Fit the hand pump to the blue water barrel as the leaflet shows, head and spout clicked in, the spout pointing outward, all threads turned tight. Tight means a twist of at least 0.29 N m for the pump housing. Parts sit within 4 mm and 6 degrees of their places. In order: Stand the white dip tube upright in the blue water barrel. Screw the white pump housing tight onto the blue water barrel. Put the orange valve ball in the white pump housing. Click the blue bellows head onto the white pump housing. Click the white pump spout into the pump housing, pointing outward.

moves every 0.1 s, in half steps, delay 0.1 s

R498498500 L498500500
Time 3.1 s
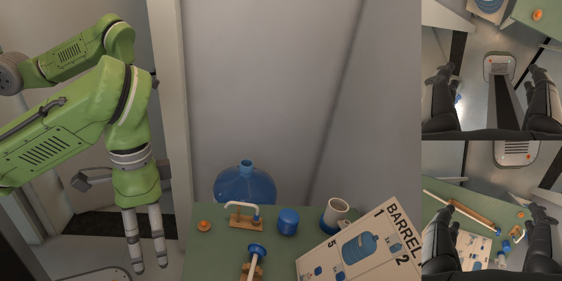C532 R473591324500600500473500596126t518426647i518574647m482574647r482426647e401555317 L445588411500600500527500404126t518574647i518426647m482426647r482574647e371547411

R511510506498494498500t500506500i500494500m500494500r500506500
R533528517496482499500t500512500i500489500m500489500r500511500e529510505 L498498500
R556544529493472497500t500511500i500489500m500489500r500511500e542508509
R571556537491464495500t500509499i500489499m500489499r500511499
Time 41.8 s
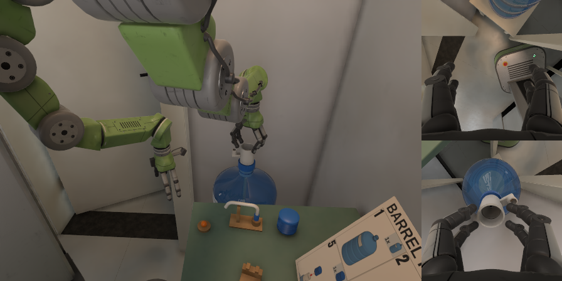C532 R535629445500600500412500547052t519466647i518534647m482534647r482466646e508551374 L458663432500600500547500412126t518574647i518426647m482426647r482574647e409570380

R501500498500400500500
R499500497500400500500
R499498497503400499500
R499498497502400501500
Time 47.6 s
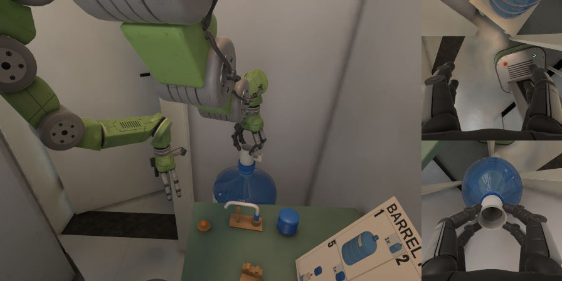C532 R536632445500600500426500568034t519477646i518526646m482525646r482475646e509551374 L458663432500600500547500412126t518574647i518426647m482426647r482574647e409570380

R496498499500600500500
R496498499500598500500
R496498499502590501500
R496498499502580501500
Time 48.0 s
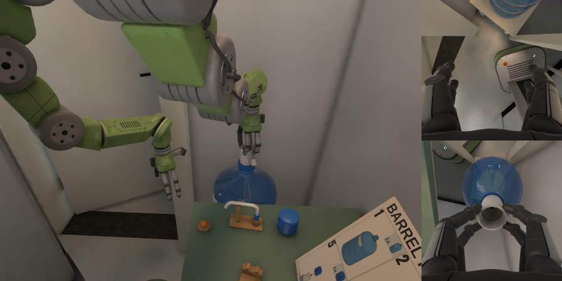C532 R536632445500600500497500600034t519477646i518526646m482526646r482475646e508552374 L458663432500600500547500412126t518574647i518426647m482426647r482574647e409570380

R498498499500554500500
R498496499500526500500
hold
hold
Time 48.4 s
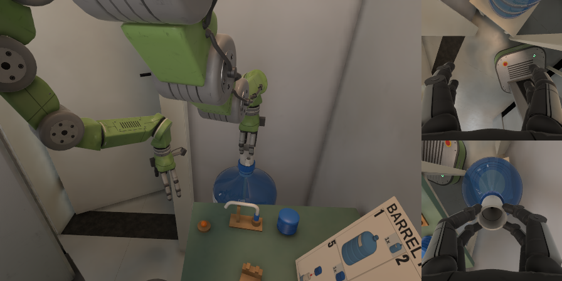C532 R536632445500600500527500596034t519476646i518526646m482526646r482476646e509552375 L458663432500600500547500412126t518574647i518426647m482426647r482574647e409570380

Rt500518494i501476492m501475491r500525490
Rt500505498i500493498m500492498r500508498
Rt500499500i500501500m500501500r500499500
Rt500499500i500501500m500501500r500499500
R498498499t500499500i500502500m500501500r500499500
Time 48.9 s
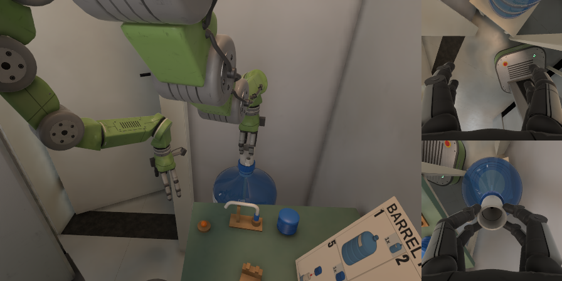C532 R536632445500600500528500596038t519474646i518528646m482528646r482473646e508552374 L458663432500600500547500412126t518574647i518426647m482426647r482574647e409570380

Rt500499500i500502500m500501500r500499500
Rt500494500i500506500m500506500r500494500
Rt500492500i500506500m500507500r500493500
Rt500494500i500504500m500505500r500493500
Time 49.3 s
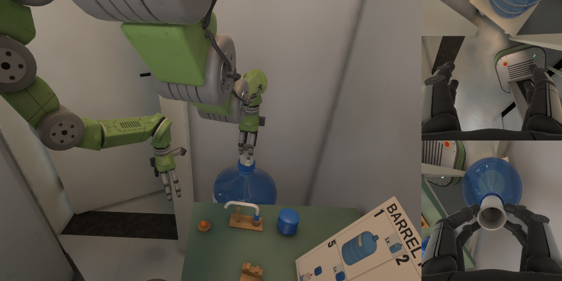C532 R535632445500600500529500596048t519469646i518532646m482532646r482469646e508552375 L458663432500600500547500412126t518574647i518426647m482426647r482574647e409570380

Rm500502500r500497500
hold
Rm500499500
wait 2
R491474495500498500500
R477452487500494500500
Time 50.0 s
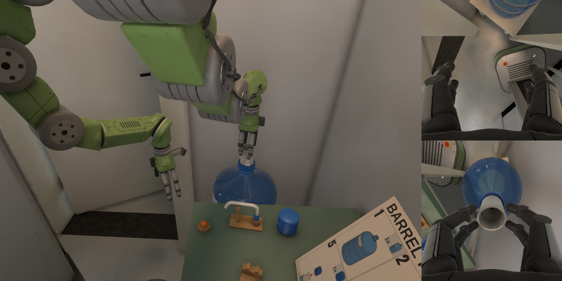C532 R535632445500600500529500596052t519466646i518534646m482534646r482466646e508552374 L458663432500600500547500412126t518574647i518426647m482426647r482574647e409570380

R449452471500488500500
R425466451500482500500
R423484429500482500500
R433496414499484502500
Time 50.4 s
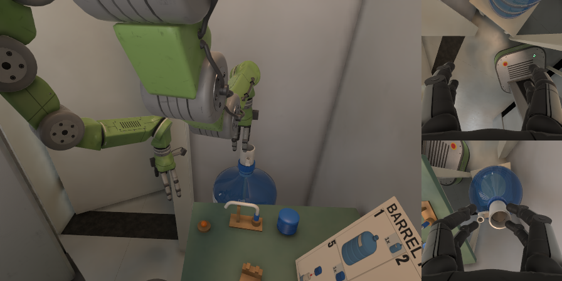C532 R526623440501600501521499598052t519466646i518534646m482534646r482466646e502559366 L458663432500600500547500412126t518574647i518426647m482426647r482574647e409570380

R443506405497486501500
R448510402497488501500
R450514401497490501500
R450518401497492501500
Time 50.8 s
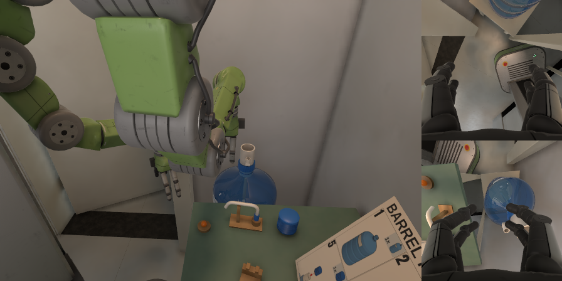C532 R513623419500600501510499599052t519466646i518534646m482534646r482466646e493570342 L458663432500600500547500412126t518574647i518426647m482426647r482574647e409570380

R450522401
R450526401
R452528404
R453530405500498500500
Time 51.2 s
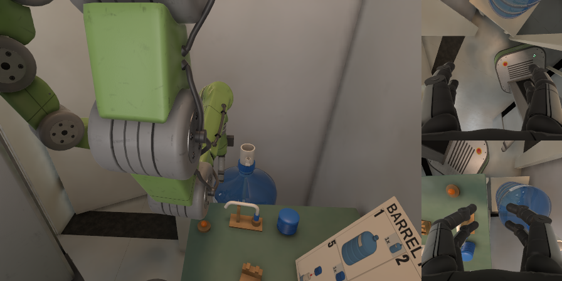C532 R502628399500600500508500600052t519466646i518534646m482534646r482466646e488573321 L458663432500600500547500412126t518574647i518426647m482426647r482574647e410570380

R455530407
R458528410
R464524426
R474518447
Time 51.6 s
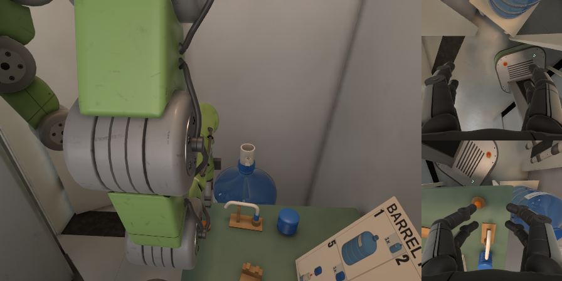C532 R494633383501600501507499600052t519466646i518534646m482534646r482466646e486573306 L458663432500600500547500412126t518574647i518426647m482426647r482574647e410570380

R484510470
R494504487
R499500497
hold
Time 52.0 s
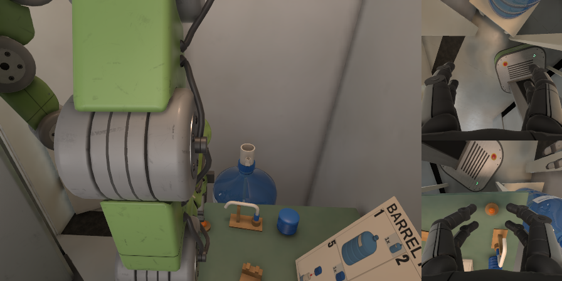C532 R490636375501600500507500600052t519466646i518534646m482534646r482466646e486572298 L458663432500600500547500412126t518574647i518426647m482426647r482574647e410570380

hold
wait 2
R500500500
hold
hold
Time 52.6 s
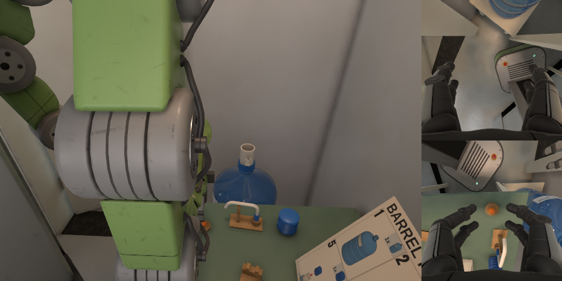C532 R490636375500600500507500600052t519466646i518534646m482534646r482466646e486572298 L458663432500600500547500412126t518574647i518426647m482426647r482574647e410570380

R498516499t500503500i500498500m500498500r500503500
R498530499t500508500i500492500m500492500r500508500
R500540500499502502500t500511500i500488500m500489500r500512500
R500540500t500502500i500496500m500496500r500504500
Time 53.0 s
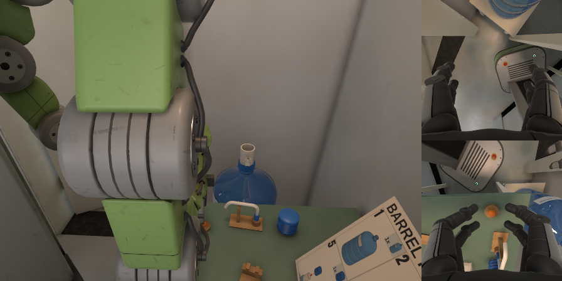C532 R490641375500600500507500600039t519473646i518528646m482528646r482472646e486573299 L458663432500600500547500412126t518574647i518426647m482426647r482574647e410570380

R500538500t500506499i500491498m500490498r500510498
R499534497t500503500i500498500m500497500r500503500
R501530498t500503500i500497500m500497500r500503500
R500526500t500505499i500493499m500493499r500507499
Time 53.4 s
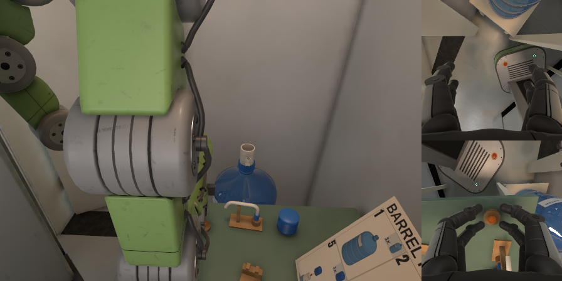C532 R490649375500600500508500600029t519477646i518522646m482522646r482478646e486573300 L458663432500600500547500412126t518574647i518426647m482426647r482574647e410570380

R501516498t499500500i500500501m500500501r500500501
R499508497t500504499i500496499m500495499r500505499
Rt500498501i500503501m500503501r500497501
Rt500499501
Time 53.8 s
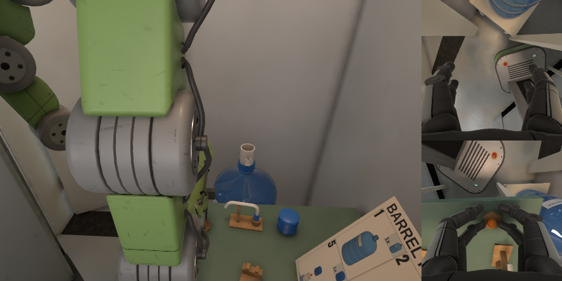C532 R490651375500600500508500600023t518480646i518519646m482519646r482481646e486574300 L458663432500600500547500412126t518574647i518426647m482426647r482574647e410570380

hold
hold
Rt500505500i500496500m500495500r500505500
Rm500495500r500505500
Rt500505500m500495500r500505500
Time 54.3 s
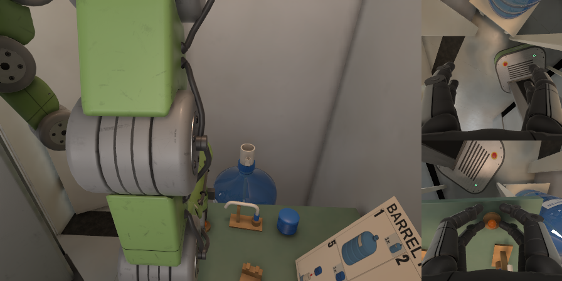C532 R490651375500600500508500600024t518481647i518520646m482519647r482480647e486574300 L458663432500600500547500412126t518574647i518426647m482426647r482574647e410570380

Rt500505500i500496500m500495500r500505500
Rt500505500i500496500m500495500r500505500
Rt500505500i500496500m500495500r500505500
Rt500505500i500496501m500500499r500500499
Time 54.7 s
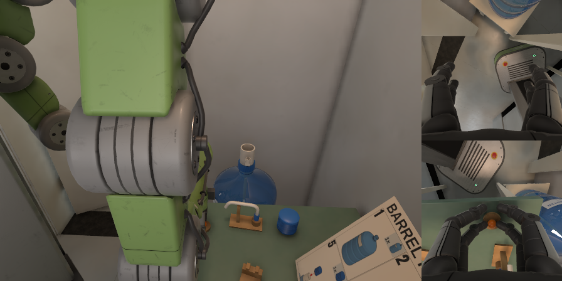C532 R490651375500600500508500600013t518487647i518515646m482515647r482485647e486574300 L458663432500600500547500412126t518574647i518426647m482426647r482574647e410570380

Rt500505500i500496500m500501499r500500499
R500500500t500505500i500495500
Rt500505500i500494500
Ri500495500
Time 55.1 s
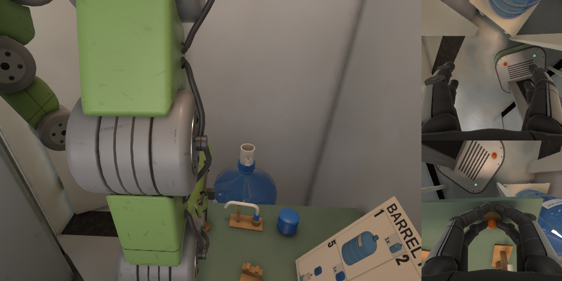C532 R490651375500600500508500600003t518492647i518511647m482516646r482484647e486574300 L458663432500600500547500412126t518574647i518426647m482426647r482574647e410570380

Ri500495500
Rt500502499i500497498m500497499r500503499
Rt500506497i500492496m500492497r500508497
R501486503500498500500t500504498i500495497m500495498r500505498
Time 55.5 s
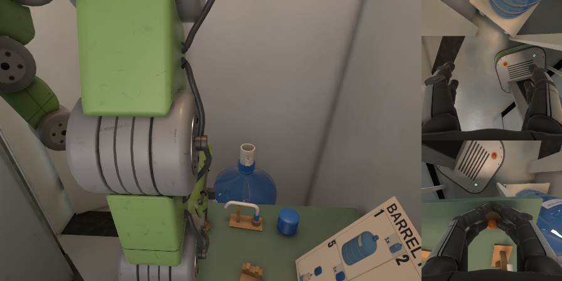C532 R490651375500600500508500600000t518495647i518508647m482516646r482485646e486574300 L458663432500600500547500412126t518574647i518426647m482426647r482574647e410570380

R505464508500494500500m500496499
R518446526500486500500i500496498r500504499
R532440549500474500500
R545440567500464500500
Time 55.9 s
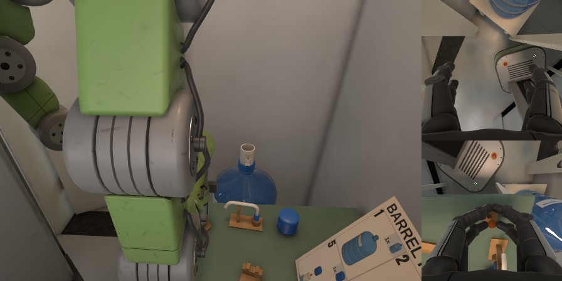C532 R492645378499600500503500600000t518495646i518508646m482516646r482485646e486573302 L458663432500600500547500412126t518574647i518426647m482426647r482574647e410570380

R548442575499460497500
R548446575499458497500t500502499
R550450575498456499500
R554454575500454500500
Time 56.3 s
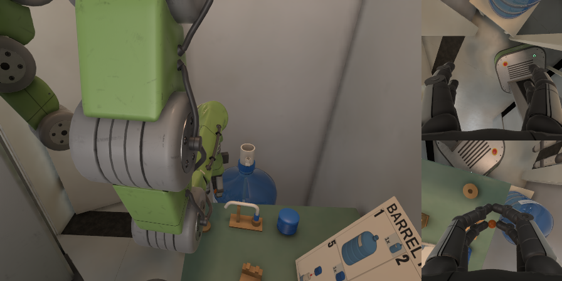C532 R503632395500600500471500596000t518495647i518508646m482516646r482485646e488573322 L458663432500600500547500412126t518574647i518426647m482426647r482574647e409570380

R556460576501452498500
R557466578501452498500
R556472582500452500500
R557478585500452500500
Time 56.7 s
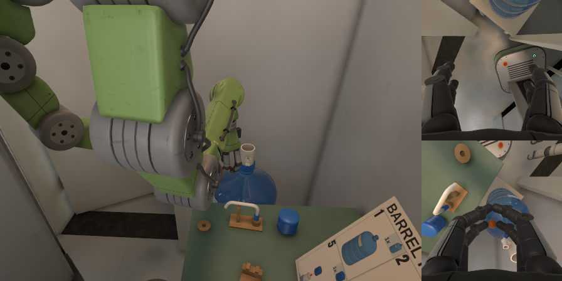C532 R514625409500600500444500583000t518495647i518508646m482516646r482485646e492571336 L458663432500600500547500412126t518574647i518426647m482426647r482574647e409570380

R555482586501454498500
R551486584503456499500i500496499
R549490584503458499500
R544494575503464499500
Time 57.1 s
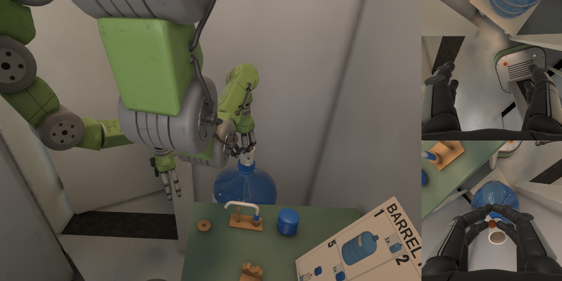C532 R527621429499600499418500557000t518495647i518508646m482516646r482485646e502561360 L458663432500600500547500412126t518574647i518426647m482426647r482574647e409570380

R533496558503472499500i500496498
R520498536503482499500
R509498516
R502498505501496498500
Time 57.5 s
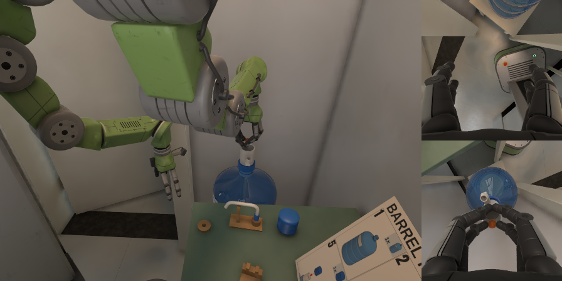C532 R533620441500600500409500542000t518495647i518508646m482516646r482485646e506555369 L458663432500600500547500412126t518574647i518426647m482426647r482574647e409570380

hold
R499498497
hold
hold
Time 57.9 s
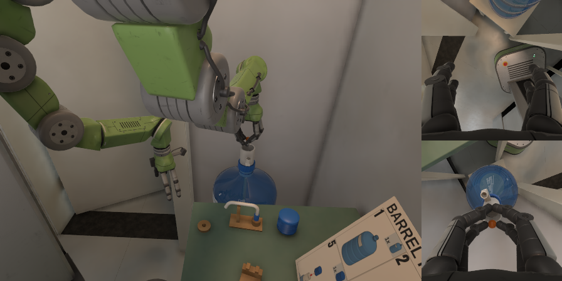C532 R534620441501600499409501541000t518495647i518508646m482516646r482485646e506554369 L458663432500600500547500412126t518574647i518426647m482426647r482574647e409570380

R500516496
R499532491
R501534492
R500526496i500497499
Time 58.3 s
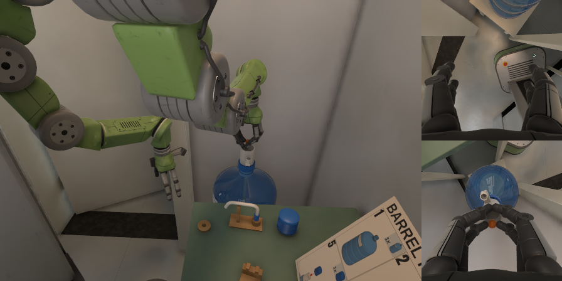C532 R534624440500600499409501541000t518495647i518508646m482516646r482485646e506555369 L458663432500600500547500412126t518574647i518426647m482426647r482574647e409570380

R501514498
R499506497
R501500498502500501500
hold
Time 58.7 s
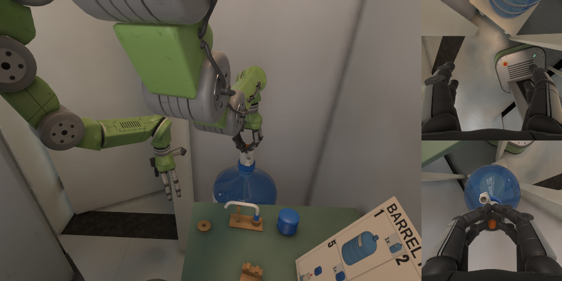C532 R534628440501600499409501541000t518495647i518508646m482516646r482485646e506556369 L458663432500600500547500412126t518574647i518426647m482426647r482574647e409570380

R499498497
hold
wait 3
R500498496
hold
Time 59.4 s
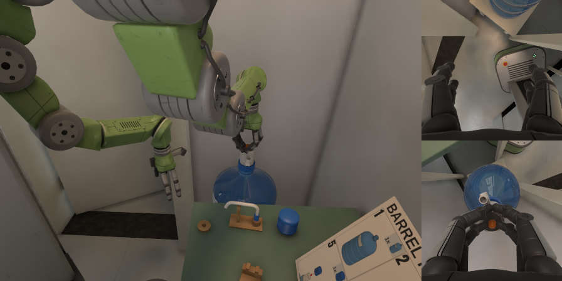C532 R534628440500600500409500541000t518495647i518508646m482516646r482485646e506556368 L458663432500600500547500412126t518574647i518426647m482426647r482574647e409570380

hold
hold
Rt500500499i500498499m500497499r500503499
Rt500493500i500505500m500500499r500499500
Rt500485500i500512500m500504500r500495500
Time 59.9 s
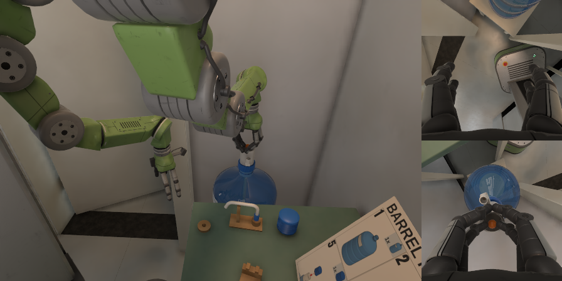C532 R534628440500600500409500541000t518493646i518508646m482516646r482485646e506556368 L458663432500600500547500412126t518574647i518426647m482426647r482574647e409570380

Rt500484500i500514500m500506500r500493500
Rt500489500
Rt500496500
hold
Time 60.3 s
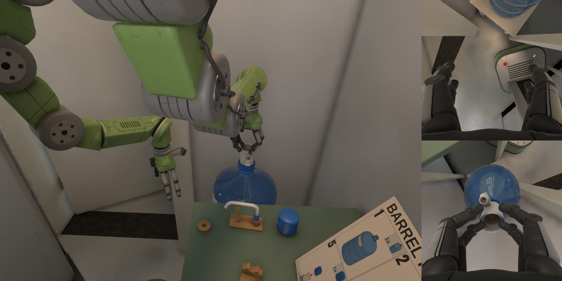C532 R534628440500600500409500541027t518478646i518521646m482521646r482479646e506556368 L458663432500600500547500412126t518574647i518426647m482426647r482574647e409570380

Ri500500501
hold
Ri500499500
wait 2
R508482480500496500500t500494500i500507500m500506500r500494500
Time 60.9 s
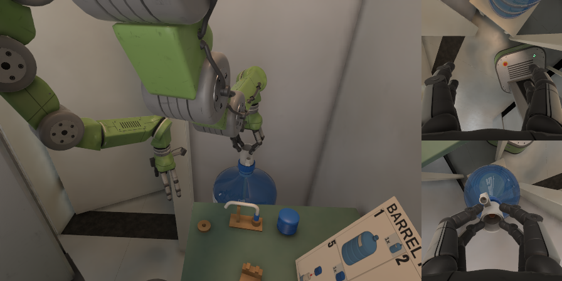C532 R534628440500600500409500541027t518478646i518521647m482522646r482478646e506556368 L458663432500600500547500412126t518574647i518426647m482426647r482574647e409570380

R519470456500492500500t500489500i500512500m500512500r500488500
R529476425500490500500t500484500i500517500m500516500r500484500
R534492402500490500500t500486500i500515500m500515500r500486500
R537504388500490500500
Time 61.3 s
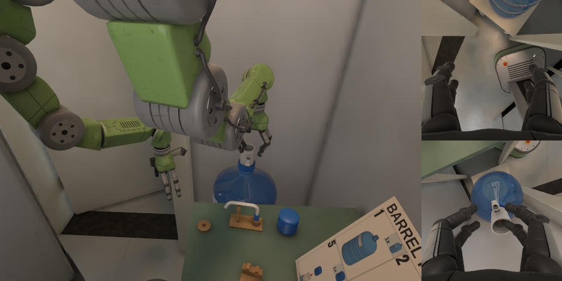C532 R538623429500600500407500536053t518465647i518534647m482534646r482466646e506560361 L458663432500600500547500412126t518574647i518426647m482426647r482574647e409570380

R539508389500492500500m500505500r500495500
R537510388499494502500
R537512390497494501500
R537512390498494499500
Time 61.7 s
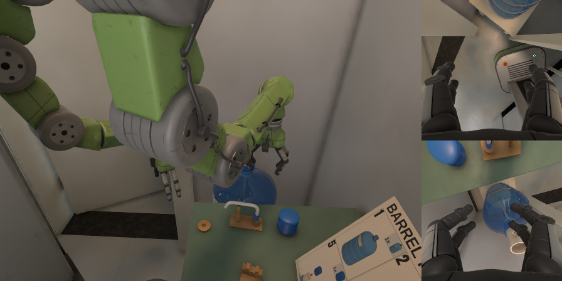C532 R547625403499600501405499530066t518459647i518541647m482541646r482460646e503567340 L458663432500600500547500412126t518574647i518426647m482426647r482574647e409570380

R537512390498494499500
R534514391498494499500
R533514395
R527510414498496499500
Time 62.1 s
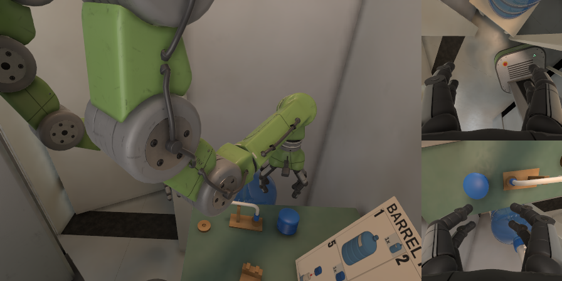C532 R554628381499600501404499526066t518459647i518541647m482541646r482459646e498570328 L458663432500600500547500412126t518574647i518426647m482426647r482574647e409570380

R521508435
R512504464
R504500484
hold
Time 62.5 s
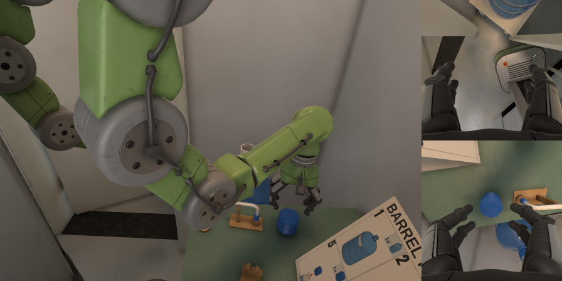C532 R557629372499600500403499525066t518459647i518541647m482541646r482459646e496570325 L458663432500600500547500412126t518574647i518426647m482426647r482574647e410570380

hold
R498500499
hold
R498502499
R500520500501498498500
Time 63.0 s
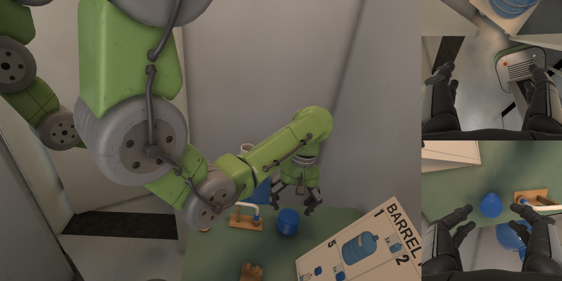C532 R557629372499600500403499525066t518459647i518541647m482541646r482459646e496570325 L458663432500600500547500412126t518574647i518426647m482426647r482574647e410570380

R500538500
R500546500
R499544502
R500540500
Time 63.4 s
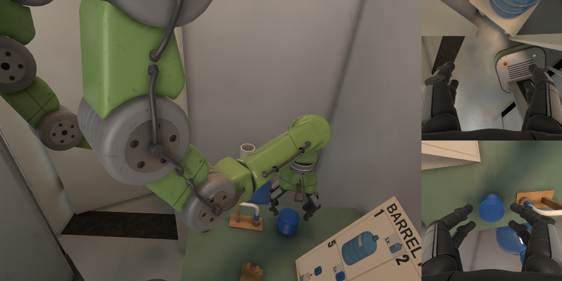C532 R557636372500600500403500524066t518459647i518541647m482541646r482459646e496571325 L458663432500600500547500412126t518574647i518426647m482426647r482574647e410570380

R500532500
R499518497
R498506499
R498502499
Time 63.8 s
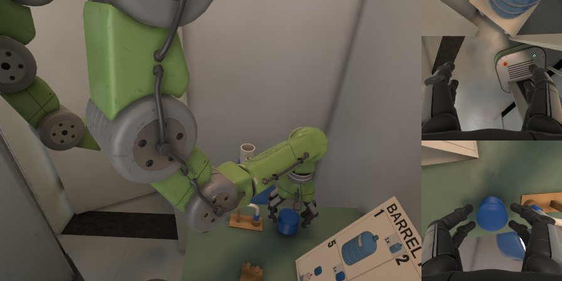C532 R557643373500600500403500524066t518459647i518541647m482541646r482459646e497572326 L458663432500600500547500412126t518574647i518426647m482426647r482574647e409570380

R498500499
hold
hold
Rt500505500i500495500m500495500r500505500
hold
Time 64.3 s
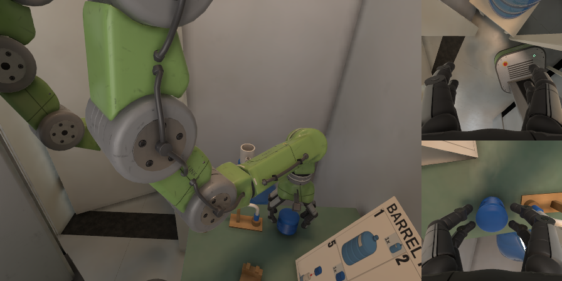C532 R557643373500600500403500524066t518459647i518541647m482541646r482459646e497572326 L458663432500600500547500412126t518574647i518426647m482426647r482574647e410570380

Rt500505500i500495500m500495500r500505500
Rt500505500i500495500m500495500r500505500
Rt500505500i500495500m500495500r500505500
Rt500505500i500495500m500495500r500505500
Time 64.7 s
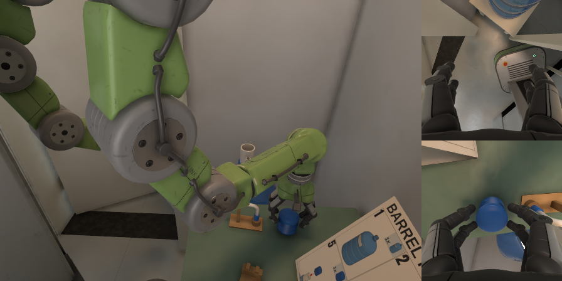C532 R557643373500600500403500524053t518466647i518535647m482535646r482465646e497572326 L458663432500600500547500412126t518574647i518426647m482426647r482574647e410570380

Rt500505500i500495500m500495500r500505500
Rt500505500i500495500m500495500r500505500
Rt500505500i500495500m500495500r500505500
Rt500506498i500492498m500492498r500508498
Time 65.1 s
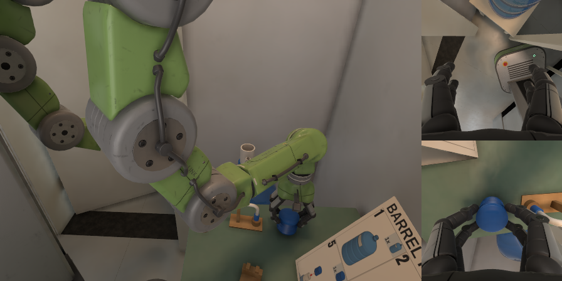C532 R557643373500600500403500524044t518471647i518530647m482531647r482470647e497572326 L458663432500600500547500412126t518574647i518426647m482426647r482574647e410570380

Rt500518494i500473491m500473491r500526491
Rt500530487i500458480m500457480r500542481
R496488505500498500500t500533485i500454476m500453476r500545477
R493468519500496500500m500455477
R485458544500490500500
R478458569500486500500
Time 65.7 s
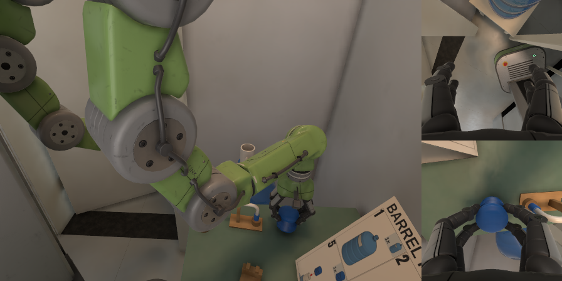C532 R557639375500600500403500522038t519474646i518527646m482528646r482473646e497571327 L458663432500600500547500412126t518574647i518426647m482426647r482574647e410570380

R470460587500482500500
R470458593500482500500
R470456593502482501500
R471452590502482501500
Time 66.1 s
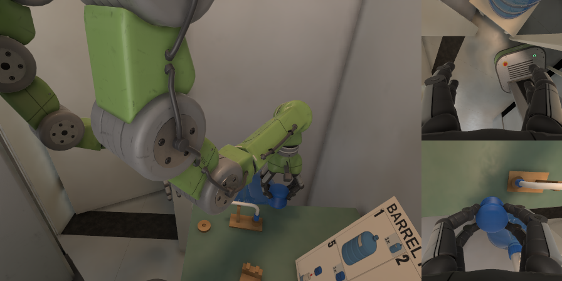C532 R552632391501600500401501511038t519474645i518528646m482528646r482473646e500570333 L458663432500600500547500412126t518574647i518426647m482426647r482574647e410570380

R473446586502482501500
R474442584502484501500
R472444583500484500500
R471448585500484500500
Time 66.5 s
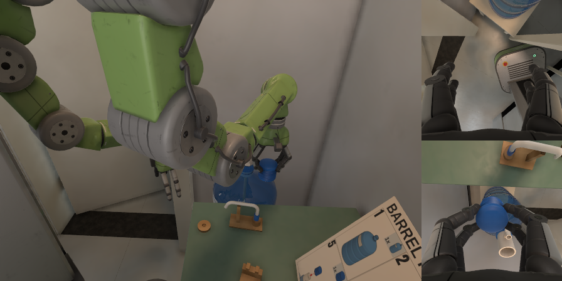C532 R546620412500600500400500498038t519474645i518528646m482528646r482473646e505563348 L458663432500600500547500412126t518574647i518426647m482426647r482574647e409570380

R471456590502482501500
R470466593502480501500
R469476595500480500500
R469486595500482500500
